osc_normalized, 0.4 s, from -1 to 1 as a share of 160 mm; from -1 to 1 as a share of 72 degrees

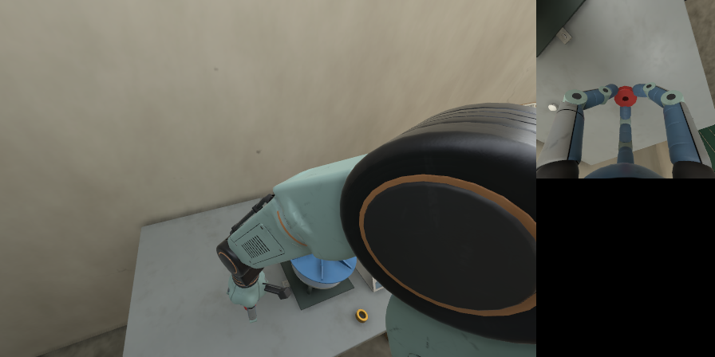R 304 219 114, 1 -1 -100, -61 79 -1, 26, tips 0 -21 146, 17 10 146, -20 11 147. Base. Camera 58 200 721, 79 -9 -61, -12 -99 0

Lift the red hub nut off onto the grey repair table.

[-0.183, 0.363, -0.352, 0.008, 0.004, -0.118, 0.84, 0.000, 0.000, 0.000, 0.000, 0.000, 0.000, 0.000, 0.000, 0.000, 0.000, 0.000, 0.000]
